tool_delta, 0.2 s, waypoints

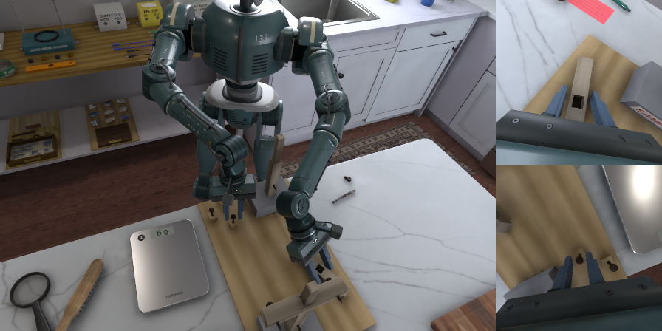R 8 751 491, 5 98 -19, -99 2 -13, 25. L 238 785 351, 45 78 -42, -69 1 -72, 44. Base. Camera 817, 5 75 67, 100 -6 0

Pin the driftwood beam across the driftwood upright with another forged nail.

R500501499500500500486 L499500502500500500479 B500500500
